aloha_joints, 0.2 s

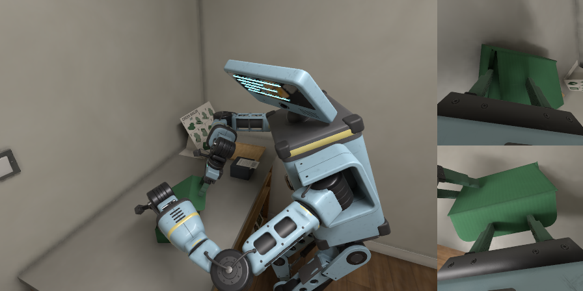R joints 112 16 -88 116 60 -94 94, 457 3 163, 46 4 -89, 9 -100 0, 70. L joints 83 33 -53 91 78 -79 52, 571 119 110, 13 -50 -86, 8 -86 51, 70. Torso joints 422. Base. Camera 304 798 754, 9 -89 -44, -100 -9 -2
[1.445, 0.585, -0.932, 1.589, 1.369, -1.381, 0.911, 0.63, 1.948, 0.273, -1.542, 2.026, 1.046, -1.648, 1.637, 0.64, 0.422, 0.000, 0.000, 0.000]

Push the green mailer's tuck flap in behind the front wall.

[1.435, 0.582, -0.938, 1.582, 1.365, -1.376, 0.904, 0.64, 1.921, 0.273, -1.565, 1.987, 1.007, -1.613, 1.611, 0.64, 0.422, 0.000, 0.000, 0.000]
